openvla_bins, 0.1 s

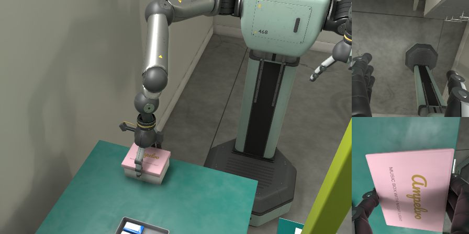R -101 150 1235, -5 84 55, 31 -51 80, 98, tips 0 -59 145, 23 56 146, 0 56 147, -23 56 147. L 510 -111 1145, 0 74 68, -95 -22 24, 126, tips 0 76 145, 23 -74 147, 0 -74 147, -23 -74 147. Camera 991, 0 -74 -67

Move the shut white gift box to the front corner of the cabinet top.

128 128 128 128 128 128 167 128 128 128 128 128 128 128 128 128 128 128 128 128 128 128 128 128 128 255 128 128 128 128 128 128 128 128 128 128 128 128
